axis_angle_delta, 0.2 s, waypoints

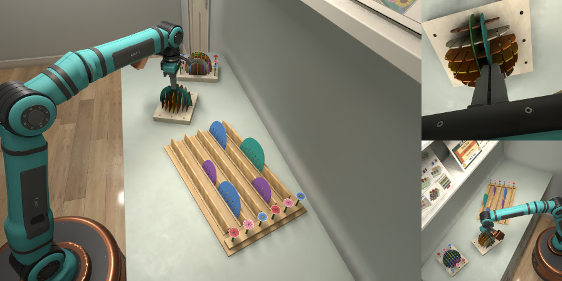R 568 572 141, 0 -1 -100, -23 -97 1, 1. Base. Camera 636 -415 792, 7 70 -71, 100 -8 2

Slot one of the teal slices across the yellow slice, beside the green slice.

position: 0.0 0.0 -0.7; rotation: 0.96 -0.28 0.07 0.1; gripper: 0.0
base: 0.0 0.0 0.0
